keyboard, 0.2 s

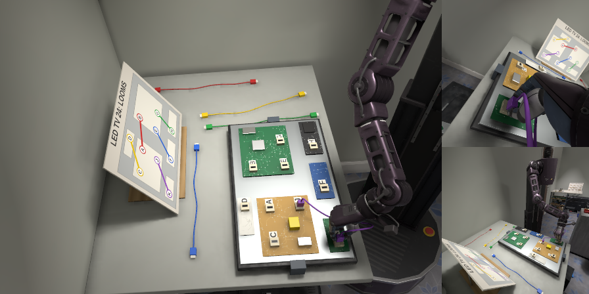R 252 965 454, -5 98 -19, -99 -2 16, 5, tips 7 25 104, 14 47 105, 5 38 53, -9 36 47, -19 36 42. Base. Camera 1040, -5 78 63, 100 6 0

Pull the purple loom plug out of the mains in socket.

> f1 l1 x5
